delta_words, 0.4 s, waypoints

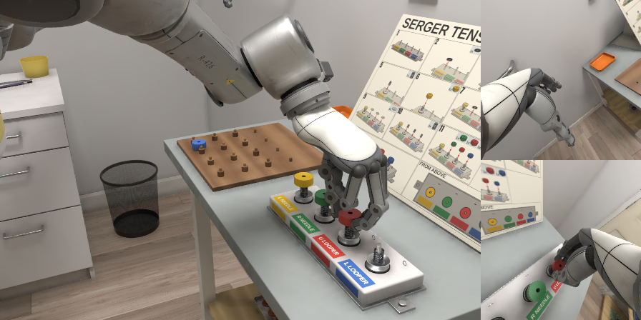R 134 334 558, 1 100 1, 68 0 -73, 20, tips 15 32 135, 26 67 135, 7 69 135, -11 47 60. L -96 135 1251, 0 100 0, -97 0 -24, 104, tips 9 10 133, 25 -112 135, 6 -113 135, -11 -113 131. Base. Camera 1222, -2 41 91, 100 4 0

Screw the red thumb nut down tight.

R right 0 cw 51 tipleft 1 close 15t502520494i498493498m499493497r500500500 L right 0 tipaway 0 B500500500
